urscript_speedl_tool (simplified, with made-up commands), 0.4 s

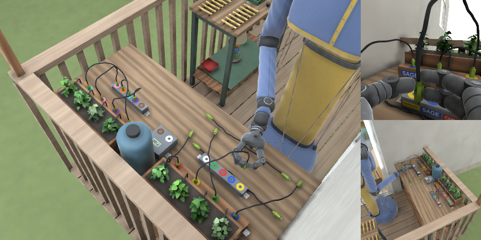R 279 1267 655, -40 3 -92, -92 1 40, 6, tips 0 -19 157, 15 6 160, -15 13 159. Base. Camera 2195, 0 81 58, 100 0 0

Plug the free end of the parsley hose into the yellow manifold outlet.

speedl(in_tool([-0.027, -0.018, 0.152, 0.20, 0.01, 0.00]), a=5)
rq_move(255)
set_thumb([0.000, 0.000, 0.000])
set_index([0.000, 0.000, 0.000])
set_middle([0.000, 0.000, 0.000])
set_base([0.000, 0.000, 0.000])
